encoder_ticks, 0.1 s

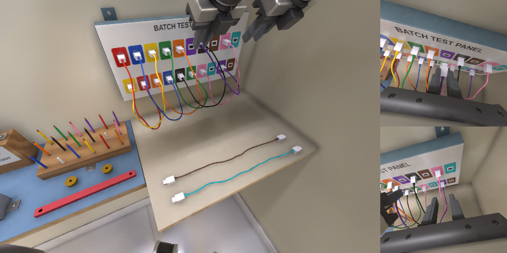R joints 118 33 -99 85 99 -60 21, 587 -84 286, 55 36 -76, 55 -84 0, 26. L joints 128 3 -115 73 -84 87 -84, 555 51 273, 51 34 -79, 56 -83 0, 15. Torso joints 372. Base. Head 9 46. Camera 120 12 396, 69 11 -71, 15 -99 0
3388,2424,920,3010,3173,1369,2284,26,3508,2080,743,2875,1087,3041,1090,15,372,0,0,2048,2148,2567

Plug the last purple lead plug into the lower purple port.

3390,2430,925,3004,3182,1356,2270,26,3490,2088,732,2874,1071,3021,1085,0,372,0,0,2048,2146,2565
